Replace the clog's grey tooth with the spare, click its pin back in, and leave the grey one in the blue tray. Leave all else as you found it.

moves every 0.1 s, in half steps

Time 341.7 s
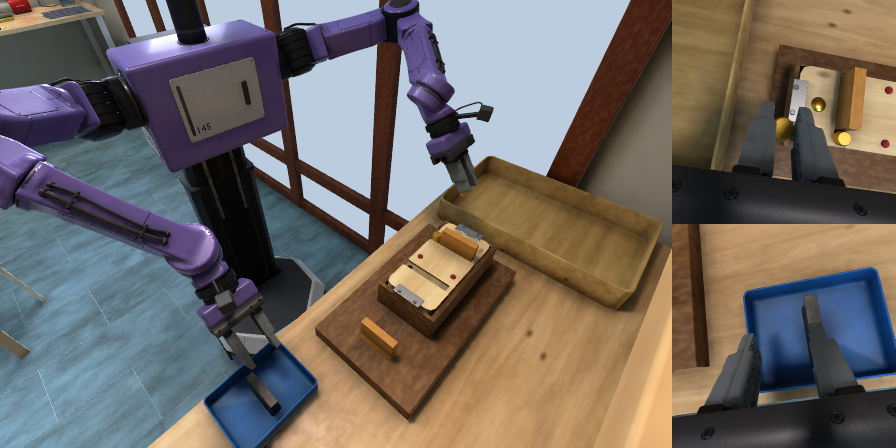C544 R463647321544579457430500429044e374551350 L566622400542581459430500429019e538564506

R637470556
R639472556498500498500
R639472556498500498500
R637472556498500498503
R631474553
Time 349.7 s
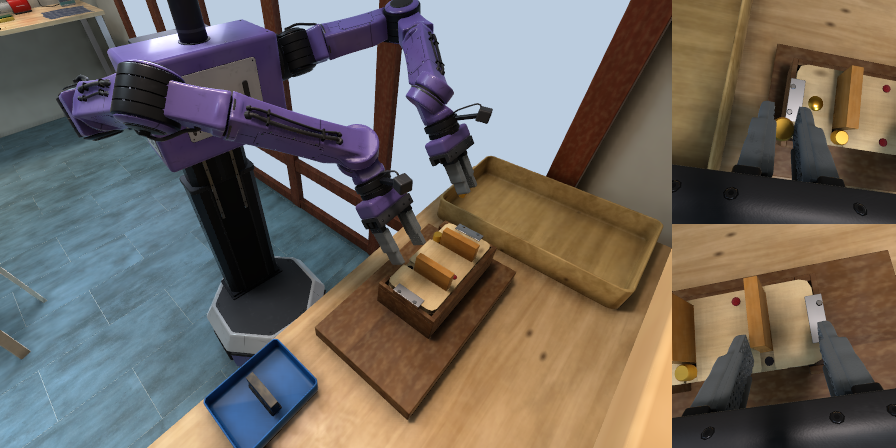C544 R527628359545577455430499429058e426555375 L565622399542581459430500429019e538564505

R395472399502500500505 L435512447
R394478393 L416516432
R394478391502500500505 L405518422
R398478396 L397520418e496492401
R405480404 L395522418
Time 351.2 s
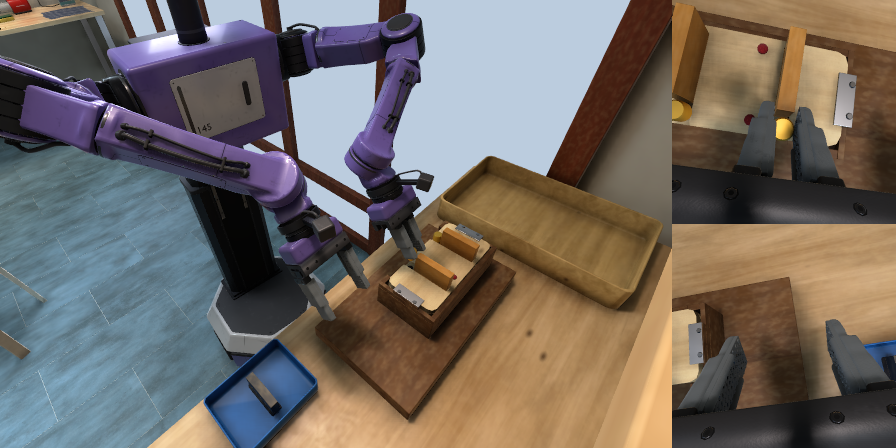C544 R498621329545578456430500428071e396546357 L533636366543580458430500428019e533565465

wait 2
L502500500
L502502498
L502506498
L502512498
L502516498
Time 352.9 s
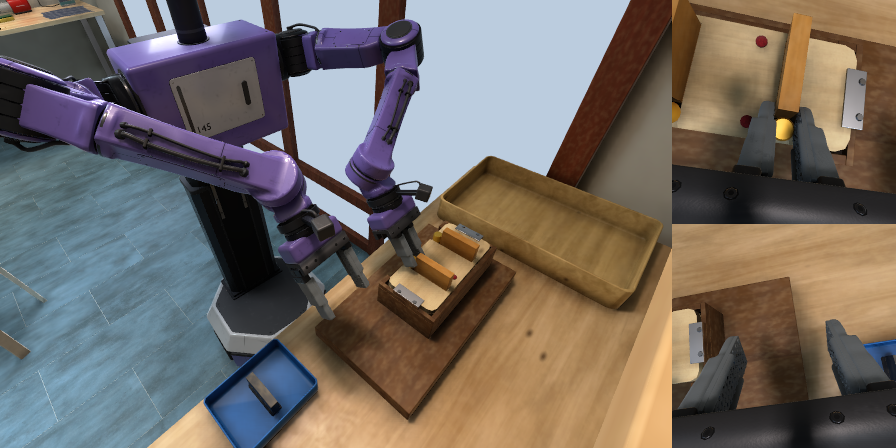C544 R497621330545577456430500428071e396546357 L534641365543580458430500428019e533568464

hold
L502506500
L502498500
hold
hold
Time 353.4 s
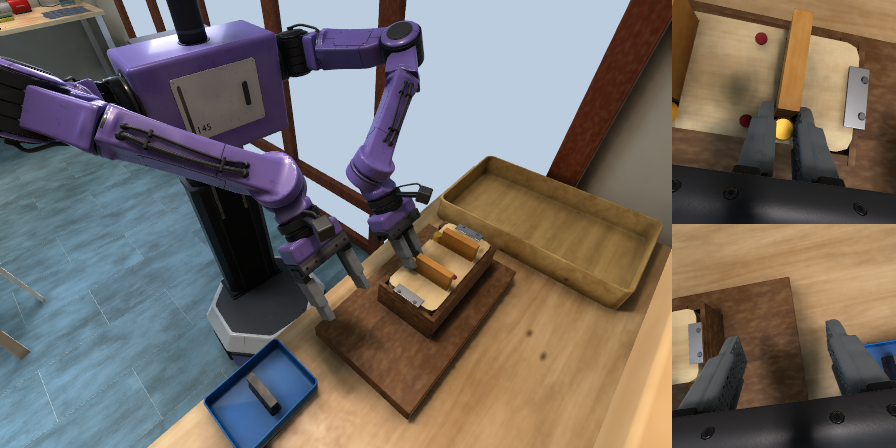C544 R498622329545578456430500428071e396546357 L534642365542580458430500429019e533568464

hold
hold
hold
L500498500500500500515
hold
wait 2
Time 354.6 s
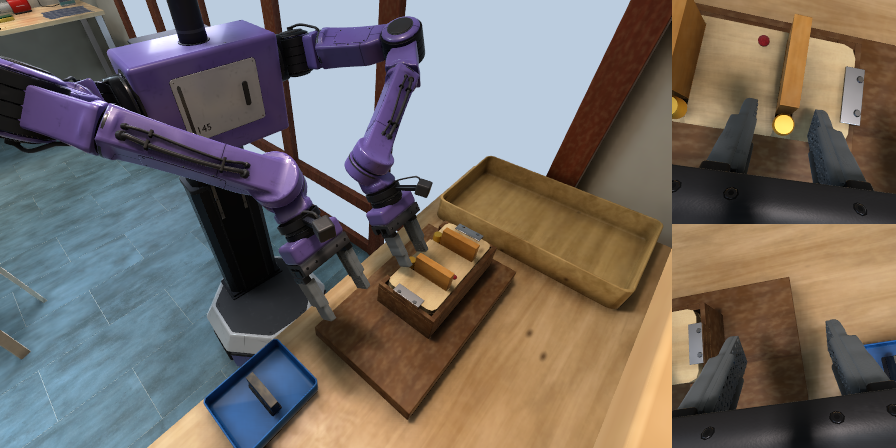C544 R498622329545578456430500428071e396546357 L533638367542580458430500429056e534566465

L492416543
L501406554500500500509
L510404559
L514412558502500500504
L515428548
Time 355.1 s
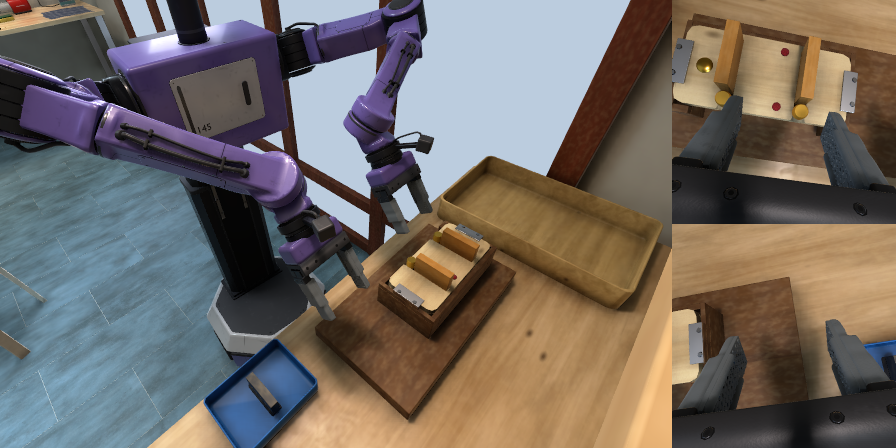C544 R498621329545578456430500428071e396546357 L533621377542580458430500429070e536558476

L511448535
L506468521
L503484510
hold
hold
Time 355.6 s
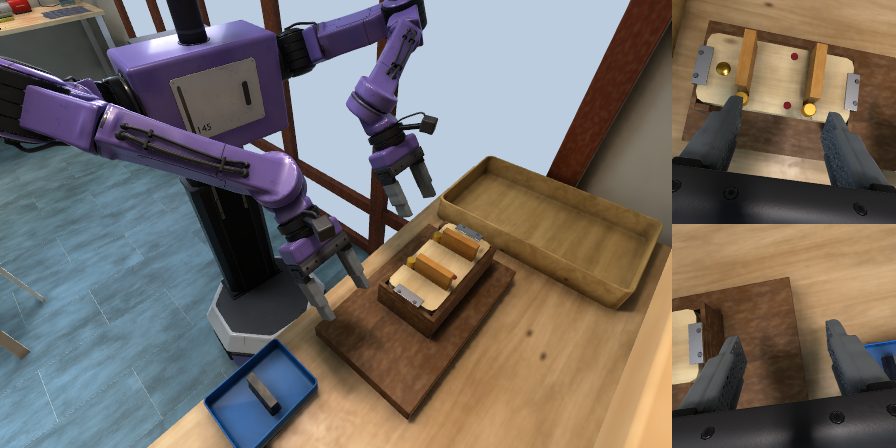C544 R498621329545578456430500428071e396546357 L535616380542581459430500429070e536555482

hold
hold
hold
hold
hold
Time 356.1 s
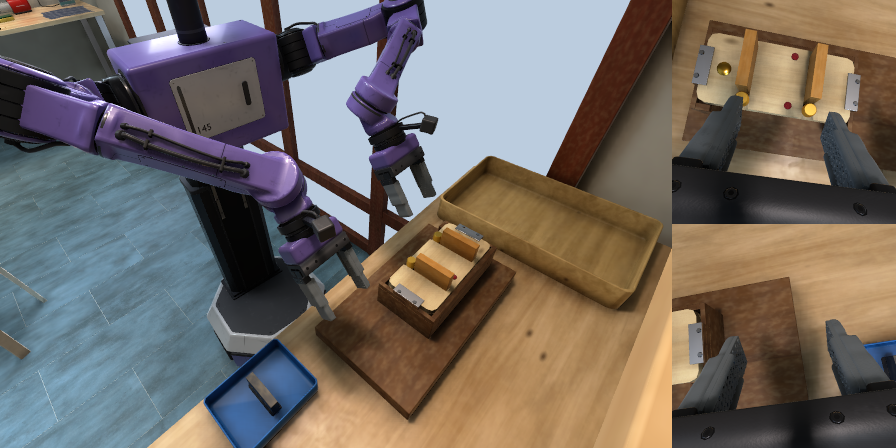C544 R498621329545578456430500428071e396546357 L535616381542581459430500429070e536555482

hold
hold
hold
hold
hold
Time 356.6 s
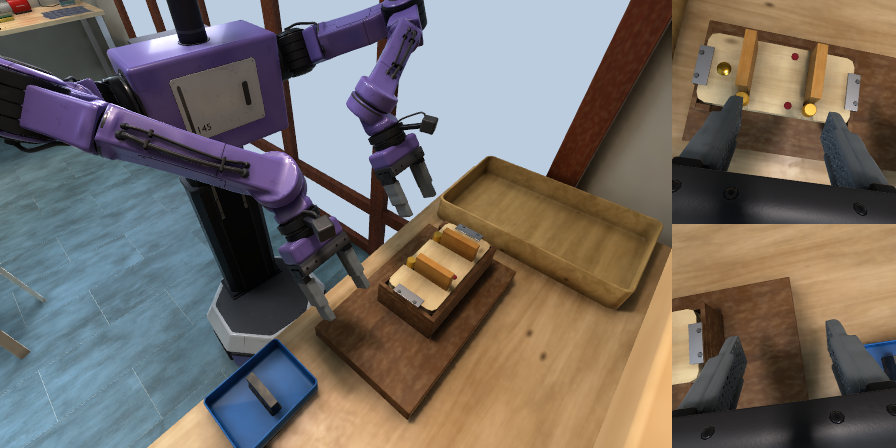C544 R498621329545578456430500428071e396546357 L535616381542581459430500429070e536555482

done
